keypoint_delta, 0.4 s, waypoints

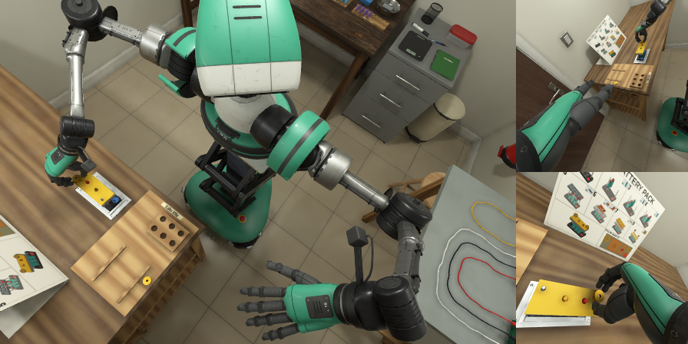R -454 837 309, 2 100 2, -84 3 -54, 26, tips 15 26 124, 24 67 125, 6 68 125, -10 40 66, -21 40 59. L 154 575 0, 4 98 19, 97 -8 23, 49, tips 69 -87 87, 34 -146 93, 6 -157 98, -23 -147 95, -49 -123 82. Base. Camera 1798, 13 91 39, 99 -14 0

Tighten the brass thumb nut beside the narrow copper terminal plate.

R499504503481501519519500475t500500500i500499500r500500500l499500500 L500500500505500500496501498t500499500m499500500r500499498l501499501
